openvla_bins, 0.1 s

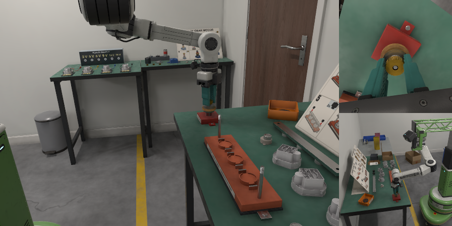R 157 -48 1019, 5 93 36, 69 -29 67, 29. Base. Camera 411, -4 -93 -36

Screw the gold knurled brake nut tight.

128 128 128 131 167 143 1 128 128 128
